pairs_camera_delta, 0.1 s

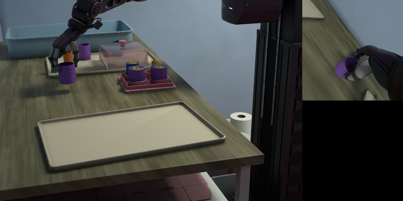R -270 -113 1458, 2 94 34, -85 20 -50, 47, tips 12 10 105, 20 70 105, 5 69 105, -8 36 47, -18 35 43. Base. Camera 475, -2 -94 -34

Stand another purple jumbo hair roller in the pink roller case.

position x=+10 y=-5 z=+1 rotation rx=+0.0 ry=-0.9 rz=-0.4 grip=-14 thumb thumb_x=+1 thumb_y=+12 thumb_z=-1 index index_x=-1 index_y=-6 index_z=+0 middle middle_x=+0 middle_y=-7 middle_z=-1 ring ring_x=+0 ring_y=+0 ring_z=+0 little little_x=+0 little_y=+0 little_z=+0 | base forward=+0 left=+0 turn_left=+0.0
